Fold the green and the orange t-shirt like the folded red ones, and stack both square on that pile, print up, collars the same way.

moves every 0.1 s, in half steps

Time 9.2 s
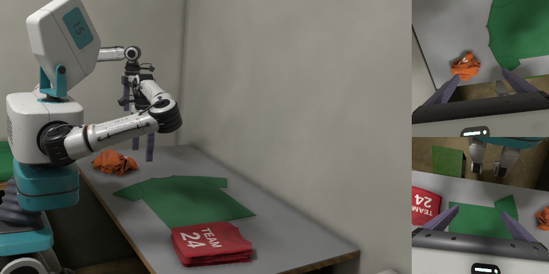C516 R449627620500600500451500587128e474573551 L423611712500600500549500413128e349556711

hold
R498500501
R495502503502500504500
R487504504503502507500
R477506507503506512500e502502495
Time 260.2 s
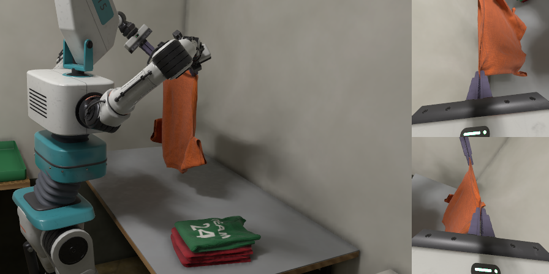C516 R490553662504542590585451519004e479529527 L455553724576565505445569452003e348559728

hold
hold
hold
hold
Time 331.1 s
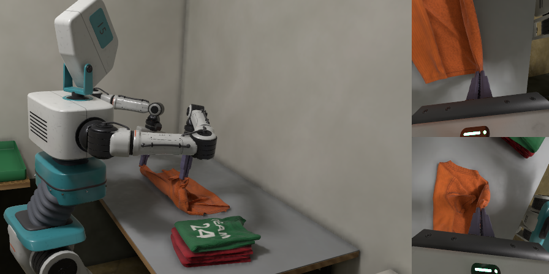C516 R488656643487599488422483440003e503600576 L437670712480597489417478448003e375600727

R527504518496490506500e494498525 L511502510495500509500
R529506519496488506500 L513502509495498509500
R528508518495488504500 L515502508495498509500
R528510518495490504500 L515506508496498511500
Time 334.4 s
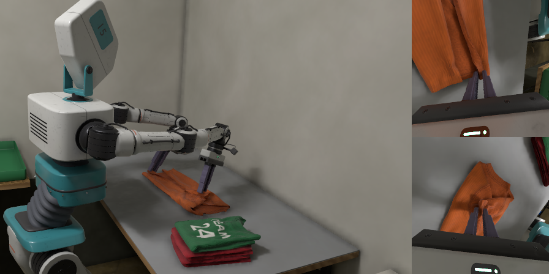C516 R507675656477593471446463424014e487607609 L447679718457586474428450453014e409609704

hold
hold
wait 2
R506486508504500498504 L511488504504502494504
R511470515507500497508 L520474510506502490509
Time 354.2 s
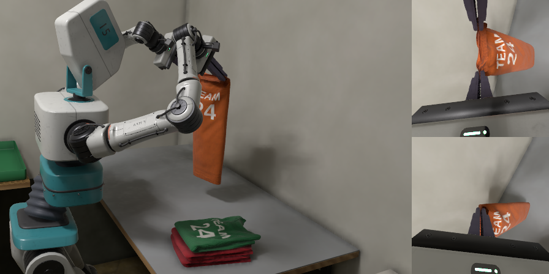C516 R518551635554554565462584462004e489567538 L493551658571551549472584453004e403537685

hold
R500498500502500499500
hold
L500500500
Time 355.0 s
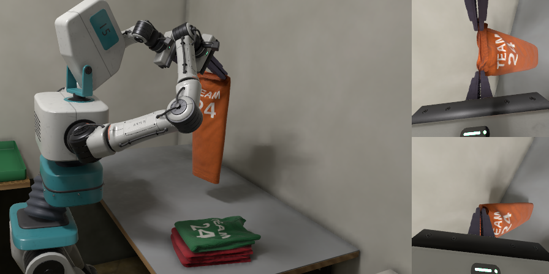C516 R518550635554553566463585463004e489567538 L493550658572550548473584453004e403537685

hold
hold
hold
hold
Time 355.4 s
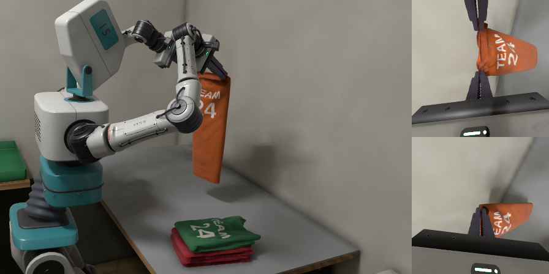C516 R518550635554553566463585463004e489567538 L493550658572550548473584453004e403537685

hold
hold
hold
hold
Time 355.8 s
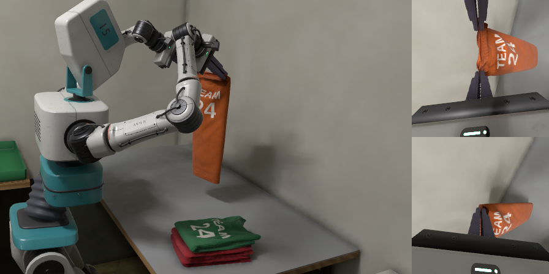C516 R518550635554553566463585463004e489567538 L493550658572550548473584453004e403537685

hold
hold
L500498500
R500490500e498486496 L500490500e496486497
R500476500e498472496 L500476500e496472497
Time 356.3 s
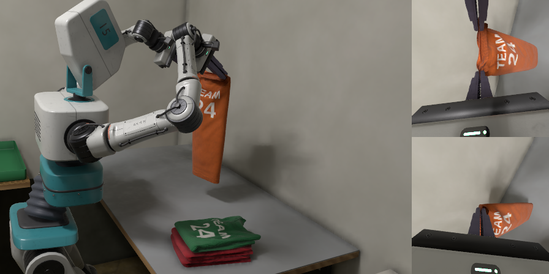C516 R519550635554553566463585463004e488566537 L493550659572550548473584453004e402536685

R499466498e499464498 L499466498e497462499
R500468500e500466500 L500466500e500464500
R500478500e500476500 L500478500e501476502
hold
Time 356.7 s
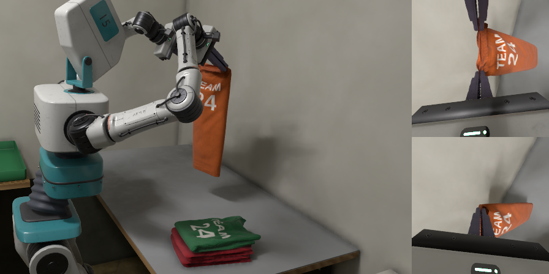C516 R518543635554553566463585463004e488559537 L493543658572550548473584453004e402529685

hold
hold
hold
hold
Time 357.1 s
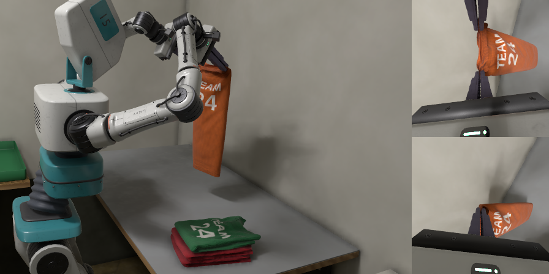C516 R518543635554553566462585463004e488559537 L493543658572550548473584453004e402529685

L500498500
hold
hold
B500500497
B500500487
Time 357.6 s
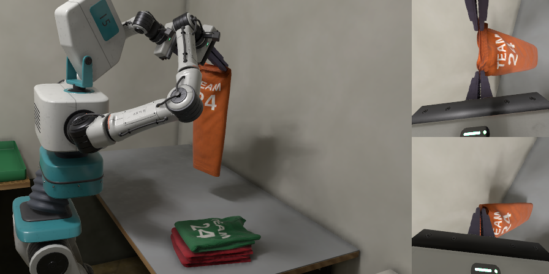C516 R518543635554553566462585463004e488559537 L493543658572550548473584453004e402529685

B500500473
R503500496 L501500497 B500500458
B500500445
R500500496 L501500497 B500500436
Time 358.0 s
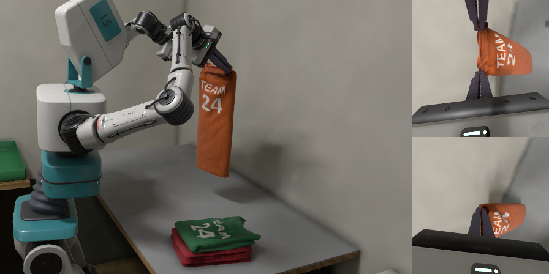C516 R522543622560553560459585467004e480560524 L498543647576550541468584456004e413529681

B500500431
L499498498 B500500430
R500498500 B500500432
B500500438
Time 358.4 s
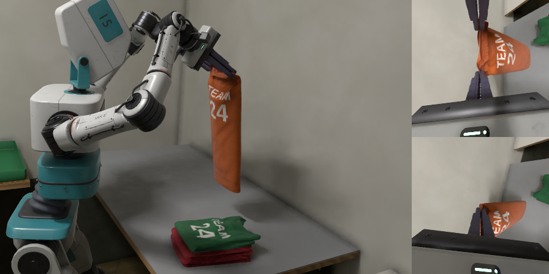C516 R523543591571552546453585476004e462560504 L506543621583550525460584464004e429529672

B500500447
R499500503 B500500459
L499500503 B500500473
B500500488
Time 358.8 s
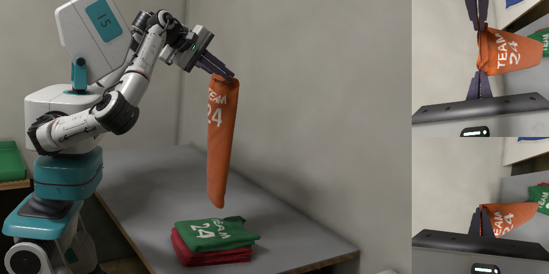C516 R520543569578552535450585484004e449560495 L508543601586550512455584470004e438529665

R502500504 L500500504
hold
R501500502
hold
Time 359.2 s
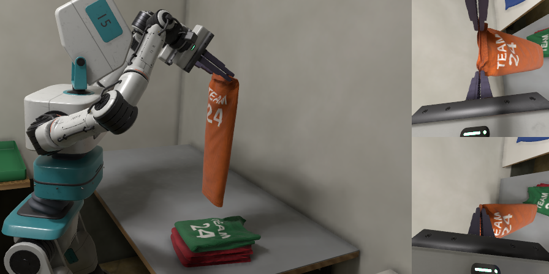C516 R520543569578553534450585484004e449560495 L508543601586550511455584470004e439529665

hold
hold
hold
hold
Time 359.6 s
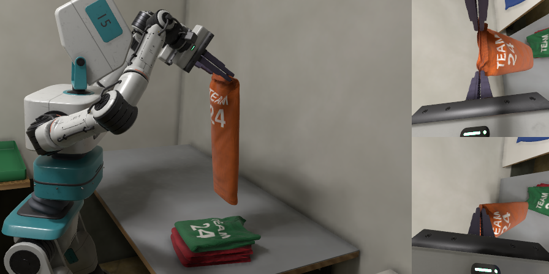C516 R520543569578553534450585484004e449560495 L508543601586550511455584470004e439529665

hold
hold
hold
hold
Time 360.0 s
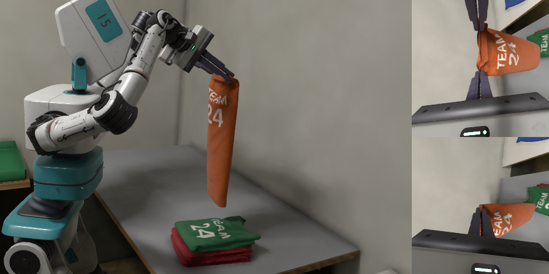C516 R520543569578553534450585484004e449560495 L508543601586550511455584470004e439529665

hold
R508500494 L508500494
R515500486497502499500 L515500486
R520500482 L520500482497502499500
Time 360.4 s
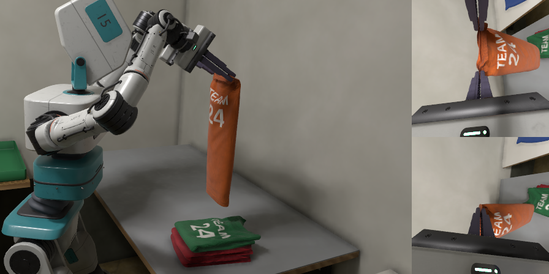C516 R522543567578553534450585483004e449560495 L509543600586550511455584470004e439529664

R520500482497502499500 L520500482
R522500481 L521500483497502499500
R524500480497502499500 L523500483
R525502479496502500500 L524502480497502499500
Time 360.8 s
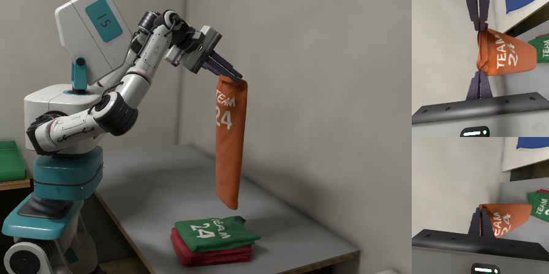C516 R527543563579553532450585482004e450560494 L514543596586550509454583469004e441531660

R524502482 L524502480
R524500482497502499500 L523500483497502499500
R524500480497502499500 L523500483497502499500
R523502483496502500500 L523502483497500499500
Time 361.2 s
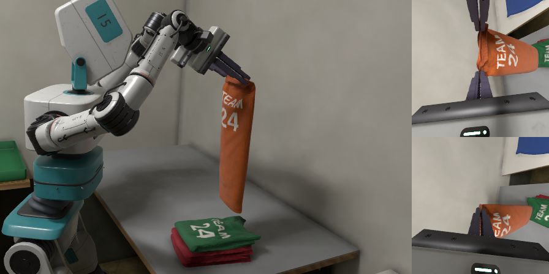C516 R532543559579554530450584480004e450561495 L519543592586550507454583468004e443532656

R523504483496502500500 L523502483497500499500
R523504483496502497500 L521504483497502499500
R521506483496502497500 L521506483497502499500
R519510484496502497500 L520510486497502499500
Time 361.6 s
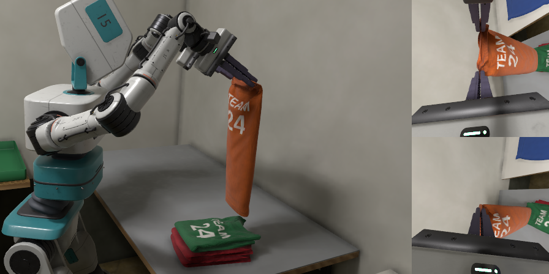C516 R537544555580554527450584478004e451561496 L524544588586550506454582466004e445534652

R518514487496502497500 L518514487497502499500
R516516488497504499500 L516516488497502499500
R514514491497504499500 L513514489499502498500
R508508494 L506508495499502498500
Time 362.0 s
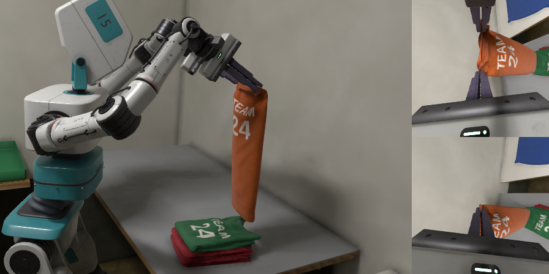C516 R541548553581554524451584477004e451563495 L528548585587550504455582465004e447536651

hold
hold
L500500500
hold
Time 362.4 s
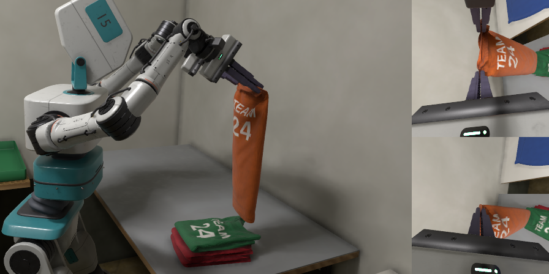C516 R541548553581554524451584477004e451563495 L528548585587549503455582465004e447536652

hold
hold
hold
hold
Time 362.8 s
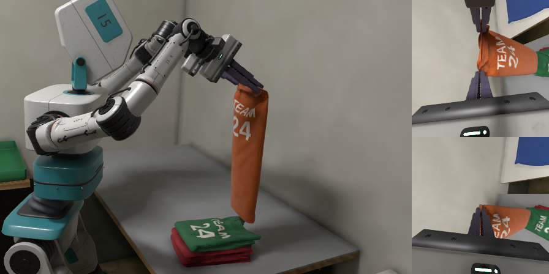C516 R541548553581554524451584477004e451563495 L528548585587549503455582465004e447537652

hold
hold
hold
hold
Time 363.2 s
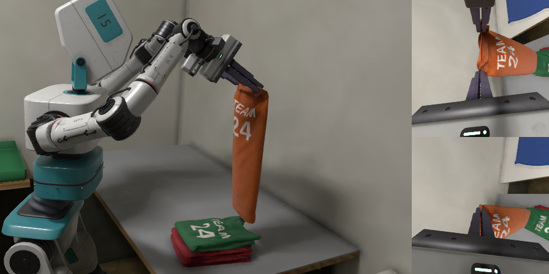C516 R541548553581554524451584477004e451563495 L528548585587549503455582465004e447536652

hold
hold
hold
hold
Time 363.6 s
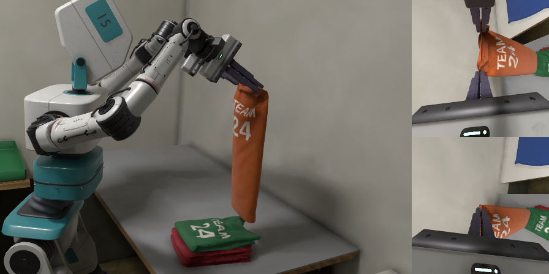C516 R541548553581554524451584477004e451563495 L528548585587549503455582465004e447536652

hold
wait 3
R507504505498498501500 L506504504
R515510508499498503500 L513508509499500503500e502500504
R515514508499500503500 L515514508
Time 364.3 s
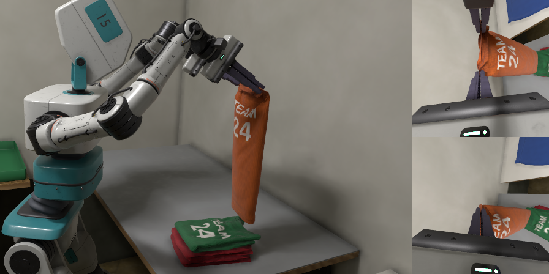C516 R542549554580555524450583476004e452563496 L529549586587550503454582465004e448537652

R509516505499500503500 L510516506499500503500
R501520502 L503522501499500503500
R498526501499500503500 L500524500
R499528498 L497526499499500503500
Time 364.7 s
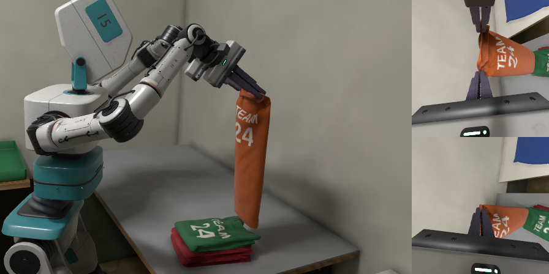C516 R543553554579556524449582475004e453565496 L531553587586551503453581464004e449538653

R497526499499500503500 L496524500
R492520497498500505500 L492520497501500506500
R488514494499500507500 L489514496502500508500
R483510493500500509500 L483510493500500509500
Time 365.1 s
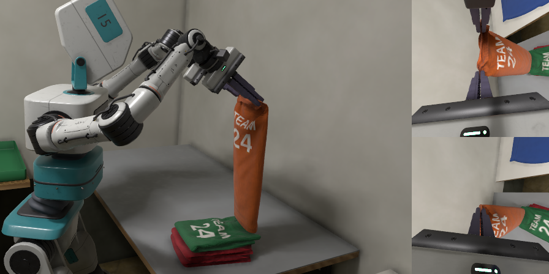C516 R542558554577559523446580474004e452566495 L529558586584555503450579464004e450539653

R476508492498500510500e489490492 L475510490501500511500
R470506488498500510500 L468508489501500511500
R466506485498500510500 L465506488501500511500
R464508486498500510500 L464506486501500511500
